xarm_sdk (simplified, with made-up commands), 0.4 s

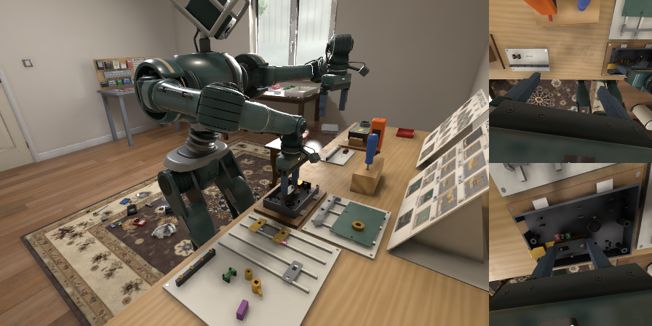R 370 -6 35, -1 0 -100, 1 -100 0, 59. L 401 237 246, -1 0 -100, -22 -98 0, 110. Base. Camera 699 -649 454, -57 71 -42, 79 61 -3
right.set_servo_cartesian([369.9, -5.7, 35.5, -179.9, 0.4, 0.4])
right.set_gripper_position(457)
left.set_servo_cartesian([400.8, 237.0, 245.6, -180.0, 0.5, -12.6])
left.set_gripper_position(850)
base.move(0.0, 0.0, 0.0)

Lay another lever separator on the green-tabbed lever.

right.set_servo_cartesian([369.8, -5.7, 33.6, -180.0, 0.4, 0.4])
right.set_gripper_position(534)
base.move(0.0, -0.1, 0.0)
